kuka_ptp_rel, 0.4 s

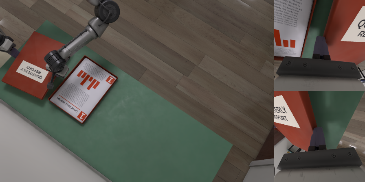R joints -15 22 -41 127 9 -71 85, 252 -56 844, 31 39 -87, -54 -68 -50, 0. L joints 43 38 -77 103 58 -79 25, 409 144 850, -8 -11 -99, -61 -78 13, 0. Torso joints 455. Base. Camera 986 338 2161, -28 13 -95, 24 97 6

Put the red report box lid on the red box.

R: PTP_REL {A1 7.18, A2 -10.82, A3 -2.56, A4 -8.68, A5 -4.11, A6 -3.04, A7 2.50}
R: GRIP(0.3)
L: PTP_REL {A1 3.82, A2 2.14, A3 1.61, A4 -9.27, A5 5.58, A6 0.92, A7 -14.07}
